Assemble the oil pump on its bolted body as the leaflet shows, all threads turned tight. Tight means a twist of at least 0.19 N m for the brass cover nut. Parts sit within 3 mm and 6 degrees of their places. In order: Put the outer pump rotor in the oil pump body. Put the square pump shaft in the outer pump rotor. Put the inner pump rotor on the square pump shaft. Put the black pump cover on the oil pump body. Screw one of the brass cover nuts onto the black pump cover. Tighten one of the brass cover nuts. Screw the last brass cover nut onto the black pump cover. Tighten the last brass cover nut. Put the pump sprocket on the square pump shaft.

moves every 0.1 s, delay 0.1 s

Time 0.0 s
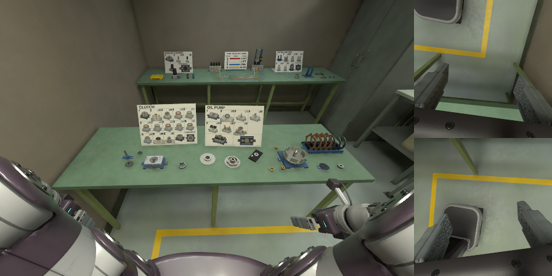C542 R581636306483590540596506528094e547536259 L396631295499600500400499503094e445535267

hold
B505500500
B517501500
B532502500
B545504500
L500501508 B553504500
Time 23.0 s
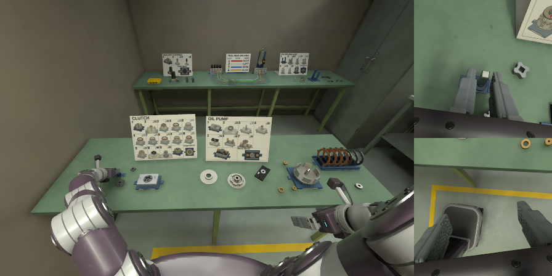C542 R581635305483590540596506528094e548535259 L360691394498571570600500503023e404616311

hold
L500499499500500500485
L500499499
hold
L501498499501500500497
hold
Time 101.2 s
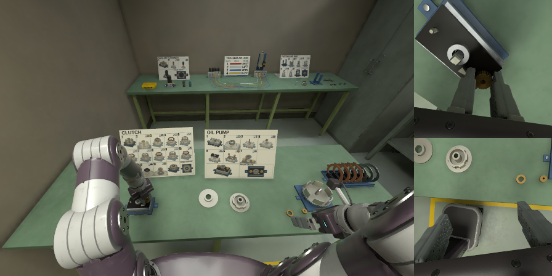C542 R581636305483590540596506528094e548535259 L421688346500600500572500569025e433570315

L500500499500449500500
L500500499500449500500
L500500499499448500500
L500499499499448501500
L500499500499449501500
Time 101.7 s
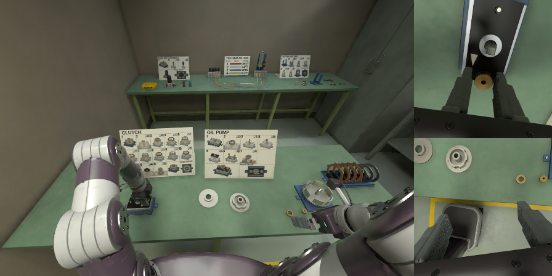C542 R581636305483590540596506528094e548535259 L421688346501600500486500599032e433570315

L500499500500449500500
L500499500500449500500
L500499499500450500500
L500499499500450500500
L500499499500449500500
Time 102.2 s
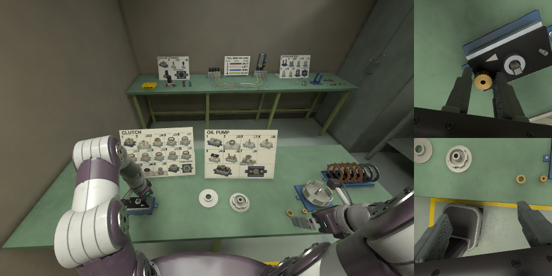C542 R581636305483590540596506528094e548535259 L421688346500600500412500548032e433570315

L500500499499456500483
L500500499499492500500
L500499500500530500500
L500499500501550500500
L500499500501550500500
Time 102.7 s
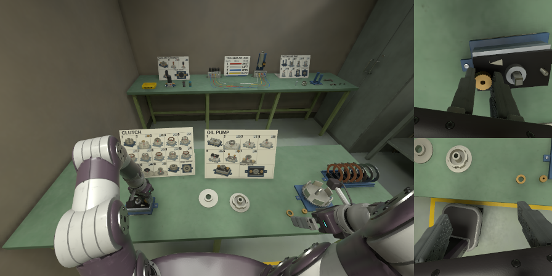C542 R581636305483590540596506528094e548535259 L421688346500600500406500534024e433570315

L500499499500532500500
L500499499500513500500
hold
hold
L500499499500519500500
